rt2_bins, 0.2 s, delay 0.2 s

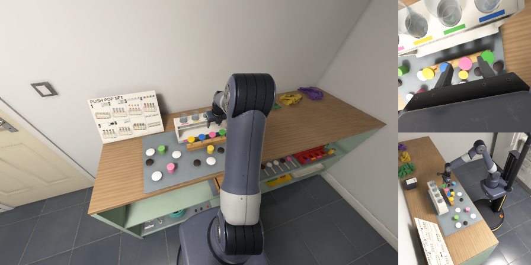R 585 -130 179, 27 1 -96, 1 -100 0, 59. Base. Head -17 46. Camera 18 130 743, 67 -20 -72, -28 -96 0

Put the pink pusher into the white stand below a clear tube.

0 128 129 119 128 128 128 118 128 128 128 128 128
